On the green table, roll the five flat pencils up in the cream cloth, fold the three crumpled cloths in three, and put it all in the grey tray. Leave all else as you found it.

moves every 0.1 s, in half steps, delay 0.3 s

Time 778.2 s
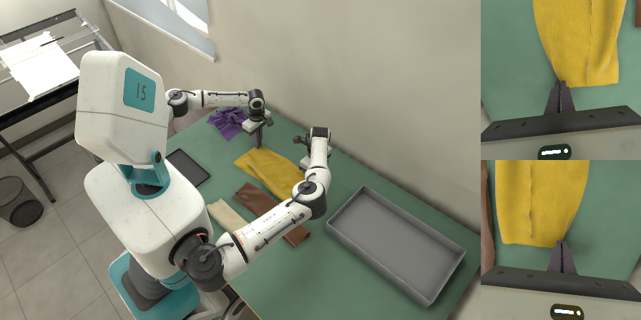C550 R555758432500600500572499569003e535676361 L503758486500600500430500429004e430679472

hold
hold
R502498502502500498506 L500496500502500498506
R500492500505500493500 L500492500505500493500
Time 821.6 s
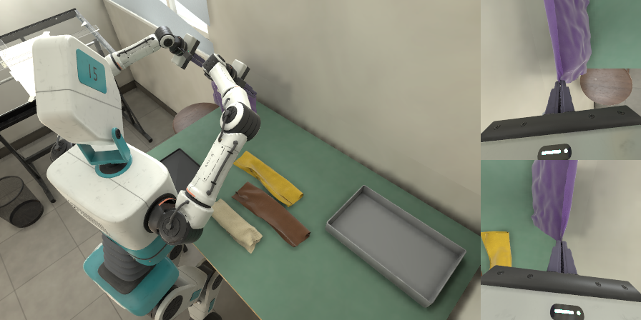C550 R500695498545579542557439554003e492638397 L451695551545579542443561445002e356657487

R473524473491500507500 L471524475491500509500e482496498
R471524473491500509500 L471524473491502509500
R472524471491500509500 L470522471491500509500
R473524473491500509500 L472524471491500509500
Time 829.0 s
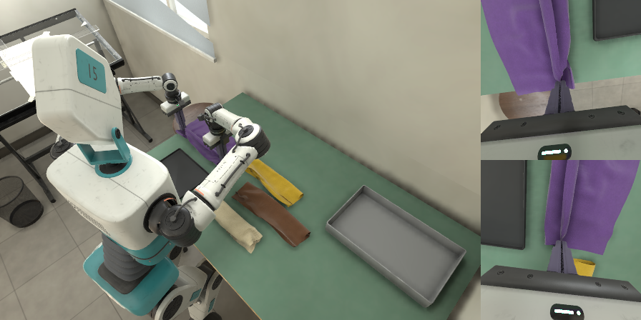C550 R464756467500600500573500569003e499665405 L413756520500600500427500431002e345674490

hold
hold
hold
hold
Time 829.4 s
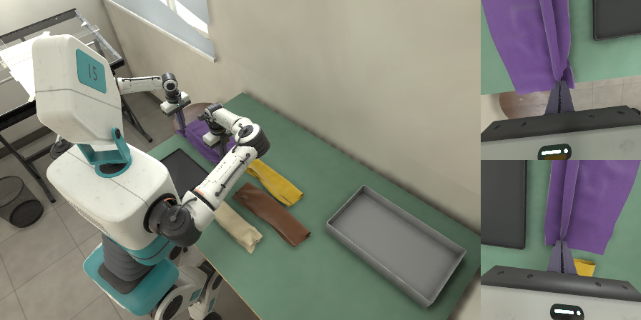C550 R464756467500600500573500569003e499665405 L413756520500600500427500431002e345674490

hold
hold
hold
hold
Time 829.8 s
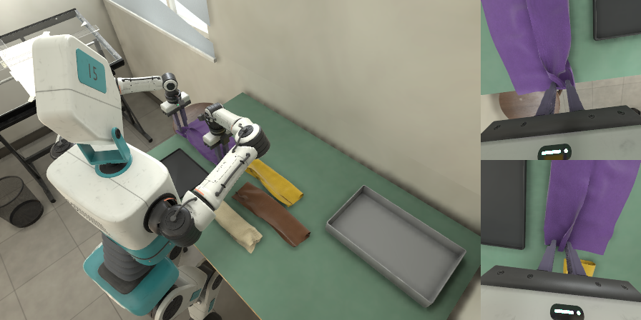C550 R464756467500600500573500569025e499665405 L413756520500600500427500431024e345674490

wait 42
R502500502 L502502500
R502500504 L502502502
R505502505 L505502505
R507502505 L507502507
R509502507 L509500507
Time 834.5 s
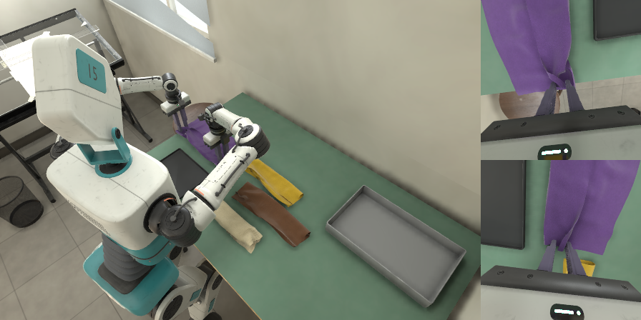C550 R465756468500600500573500569025e499665405 L413756520500600500427500431024e345674490

R511500511 L511500509
R512500513 L514500512
R512500513 L514500512
R511496511 L512494513
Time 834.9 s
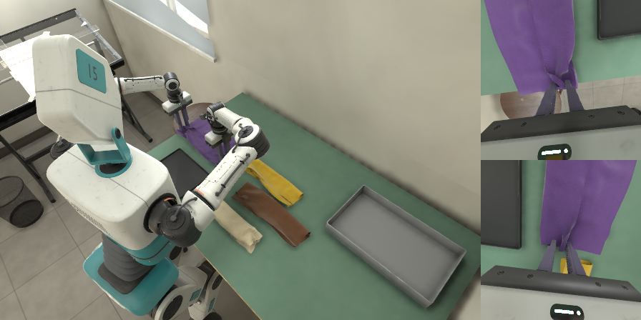C550 R466757469500600500573500569025e499666405 L415756521500600500427500431024e347675490

R511490511 L511490511
R511494509 L511494509
R511498509 L509500509
R509502509 L509504509
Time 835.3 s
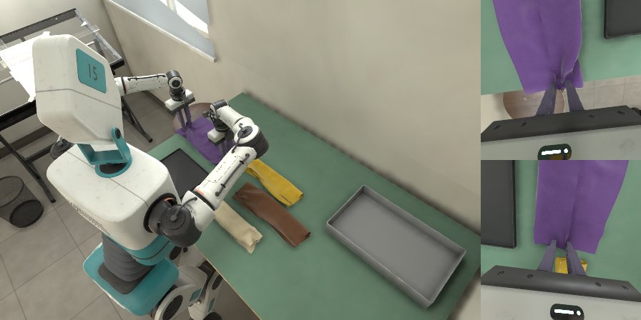C550 R469756471500600499573501569025e498667406 L417756524500600500427500431024e351675491

R507504509 L509504507
R507506507 L507504507
R507506505 L507506507
R507506505 L505508505
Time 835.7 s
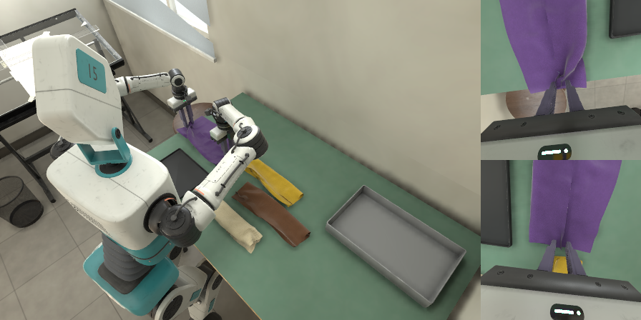C550 R471756474500600500573500569025e498667406 L420756526500600500427500431024e354676490

R504506503 L504506503
R502504504 L502502504500500500500
L502500504
R502496502 L502498502
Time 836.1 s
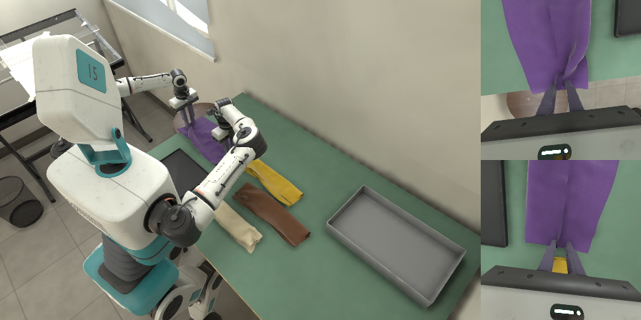C550 R473757475500600499573501569025e497669407 L421757527500600500427500431024e357677490

R502492502502500500503 L502492502500500500503
R504486503 L504486502e506488499
R504482503 L506482501500500500504
R504482503 L506482503
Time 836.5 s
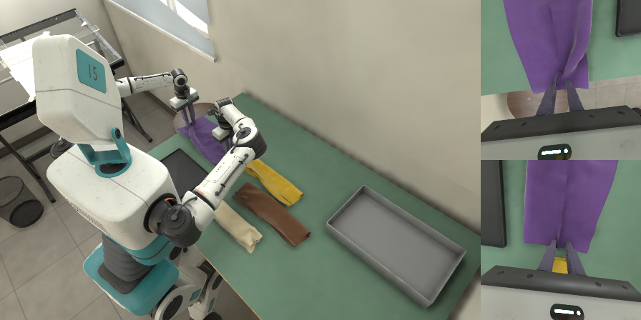C550 R473757475500600500573500569025e497669407 L422757528500600500427500431024e358677490

R505484505 L506484503
R507488507 L509488505
R509490509498500500503 L511490509502500502503
R514492512 L516492512502498504500
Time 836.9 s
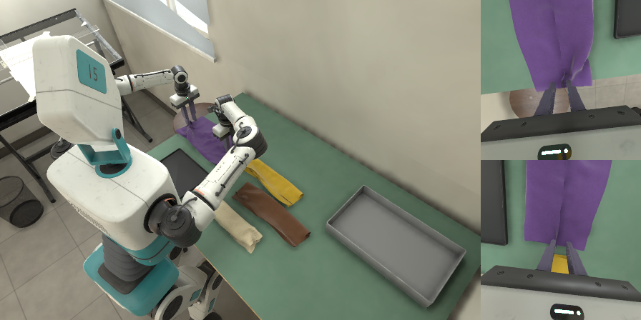C550 R474753476500600500573500569028e497668407 L423753528500600500427500431028e359675490

R516494516500500500500 L520494514502498504500
R518494520 L524494513504498503500
R518494520500500500503 L524494513504498503500
R516496518 L520496514504498503500
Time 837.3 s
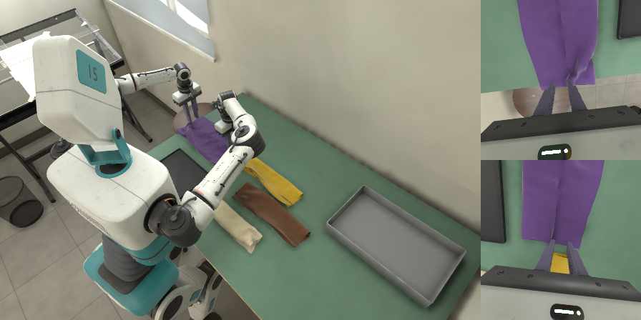C550 R476751479500600500573501569031e496668408 L426751530498600501428499431031e363674489

R514498516 L518496514504498502503
R511498511 L513498510504498502500
R507498507 L509498505
R503498506 L504500503
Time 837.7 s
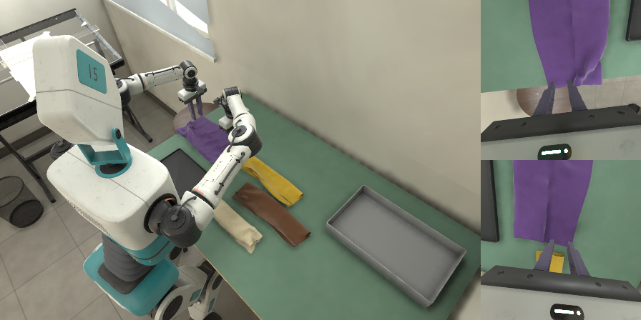C550 R480750483499600499573501569034e493669410 L431750533496600504429500430031e372675488

L502500502
hold
hold
hold
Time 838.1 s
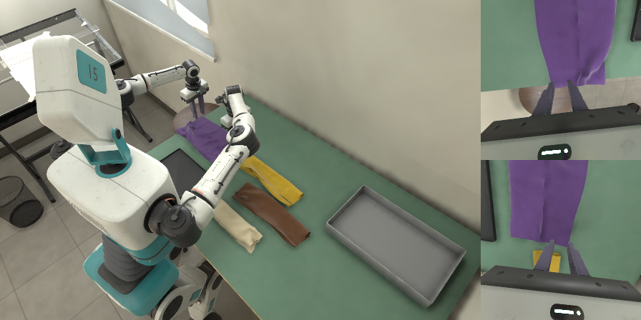C550 R482749484500600500573501569034e492670411 L432749535495600505429500429034e376675487

hold
L498500496
L495500489498500500494
L490500481498500498500
L487500473498502498489
L484500468498502498500e459486509
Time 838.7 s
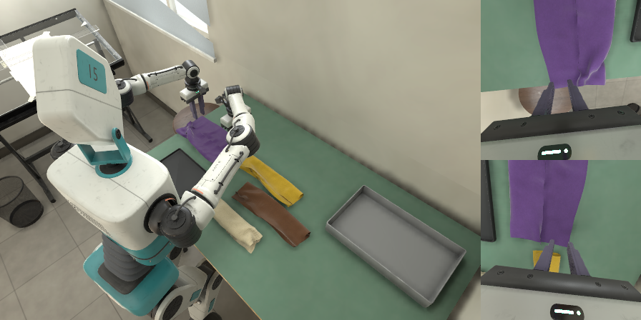C550 R482749484500600500573500569034e492670411 L432749534495600505429500429034e375675487

L484500464496502497495e459488509
L482502464496502497500e457494507
L484502464496502497496e460492505
L484502466e468494504
